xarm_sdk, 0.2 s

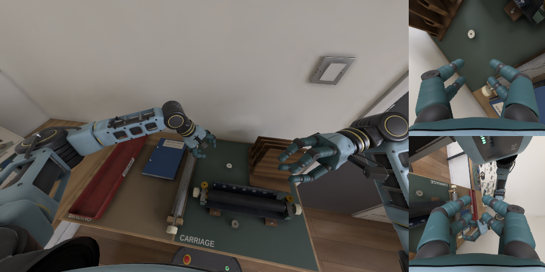R 326 -154 298, -44 86 -28, 10 35 93, 17, tips 18 -17 131, 19 17 131, -19 17 131, -19 -17 131. L 487 64 121, 18 -43 -89, -67 61 -43, 42, tips 18 29 131, 19 -29 131, -19 -29 131, -19 29 131. Base. Camera 132 13 586, 67 11 -74, 16 -99 0
right.set_servo_cartesian([326.5, -154.0, 297.6, 106.7, -13.6, -157.0])
right.set_gripper_position(132)
right.move_thumb(18.1, -16.9, 131.1)
right.move_index(18.6, 16.7, 131.0)
right.move_middle(-18.6, 17.0, 131.0)
right.move_ring(-18.6, -16.6, 131.0)
left.set_servo_cartesian([487.2, 63.6, 120.8, -154.0, -9.9, -137.1])
left.set_gripper_position(319)
left.move_thumb(18.3, 29.2, 131.0)
left.move_index(18.6, -28.9, 131.2)
left.move_middle(-18.6, -29.1, 131.3)
left.move_ring(-18.6, 29.1, 131.1)
base.move(0.0, 0.0, 0.0)

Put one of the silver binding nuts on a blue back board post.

right.set_servo_cartesian([326.4, -154.4, 297.5, 106.7, -13.7, -157.0])
right.set_gripper_position(133)
right.move_thumb(18.1, -17.1, 131.2)
right.move_index(18.6, 17.0, 131.1)
right.move_middle(-18.6, 17.3, 131.1)
right.move_ring(-18.6, -17.1, 131.5)
left.set_servo_cartesian([484.7, 35.6, 120.6, -170.1, -15.1, -111.4])
left.set_gripper_position(321)
left.move_thumb(18.3, 28.6, 130.9)
left.move_index(18.6, -28.9, 130.6)
left.move_middle(-18.6, -29.6, 130.6)
